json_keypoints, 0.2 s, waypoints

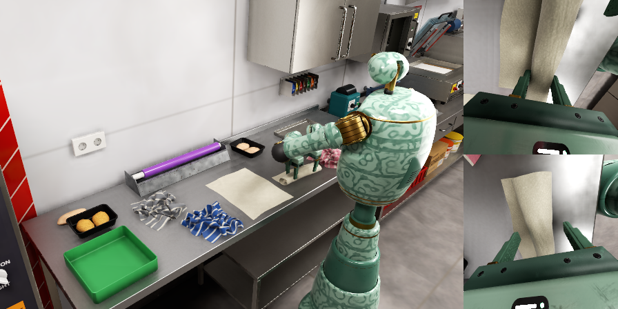R 385 -37 57, 8 0 -100, -100 -1 -8, 87. L 393 82 36, -6 -1 -100, -100 0 6, 40. Base. Camera -657 1504 1105, 64 -60 -48, -67 -74 3
{"right": {"points": [375.4, -36.9, 176.2, 437.8, -36.1, 60.7, 331.4, -37.3, 52.5]}, "left": {"points": [400.8, 83.4, 155.8, 363.6, 82.1, 37.9, 423.4, 82.3, 34.2]}, "base": [0.0, 0.0, 0.000]}

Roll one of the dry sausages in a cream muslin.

{"right": {"points": [357.0, -36.9, 173.0, 435.0, -36.4, 67.4, 330.7, -37.6, 44.4]}, "left": {"points": [416.7, 82.9, 154.4, 366.7, 81.8, 41.6, 423.2, 82.0, 31.2]}, "base": [0.1, 0.1, 0.000]}
